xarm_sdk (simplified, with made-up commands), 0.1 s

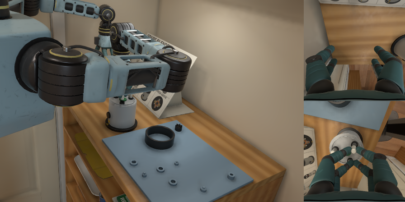R 445 -9 147, 0 0 -100, -100 8 0, 6, tips 19 -12 130, 19 10 131, -19 4 129, -19 -7 130. L 584 234 160, 0 0 -100, -31 -95 1, 91, tips 18 53 131, 19 -54 131, -19 -53 131, -19 53 131. Base. Camera -208 -672 577, 71 55 -44, 65 -75 10
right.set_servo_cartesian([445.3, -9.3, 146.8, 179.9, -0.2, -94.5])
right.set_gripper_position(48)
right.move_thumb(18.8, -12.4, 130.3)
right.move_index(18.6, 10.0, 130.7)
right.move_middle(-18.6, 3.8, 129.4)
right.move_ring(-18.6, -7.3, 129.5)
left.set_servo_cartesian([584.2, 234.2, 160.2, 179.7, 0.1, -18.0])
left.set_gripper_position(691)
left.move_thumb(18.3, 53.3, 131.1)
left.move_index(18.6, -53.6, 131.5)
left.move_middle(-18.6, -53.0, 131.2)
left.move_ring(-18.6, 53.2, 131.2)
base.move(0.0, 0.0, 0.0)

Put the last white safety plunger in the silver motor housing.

right.set_servo_cartesian([445.1, -9.8, 145.2, 180.0, -0.1, -94.5])
right.set_gripper_position(0)
right.move_thumb(18.8, -1.3, 125.7)
right.move_index(18.6, -7.5, 122.1)
right.move_middle(-18.6, -9.8, 122.0)
right.move_ring(-18.6, 6.1, 122.8)
left.set_servo_cartesian([584.2, 234.1, 160.1, 179.8, 0.1, -18.0])
left.set_gripper_position(692)
left.move_index(18.6, -53.6, 131.4)
left.move_middle(-18.6, -52.7, 131.6)
left.move_ring(-18.6, 52.9, 131.5)
base.move(0.1, 0.0, 0.0)
